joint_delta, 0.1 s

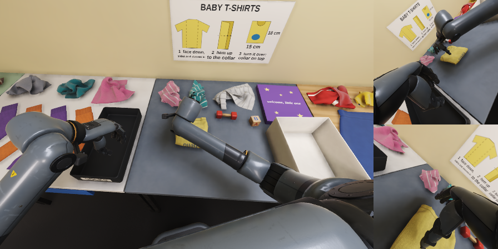R joints 20 22 -38 97 -5 -74 58, 602 -127 73, 6 -2 -100, 98 -19 7, 96, tips 18 -12 122, 29 106 123, 6 107 125, -18 107 121. L joints 5 51 -19 142 48 -76 12, 439 146 201, 0 -1 -100, -74 67 0, 36, tips 16 -20 124, 26 -72 125, 6 -73 125, -15 -73 121. Torso joints 696. Base. Head -14 53. Camera 123 -18 663, 59 -15 -79, -25 -97 0

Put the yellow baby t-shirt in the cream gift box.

R482508509579500441487500t500500500i500500500m500500500r500500500 L499500500500500500500501t500500500i500501500m500501500r500500500 B500500500
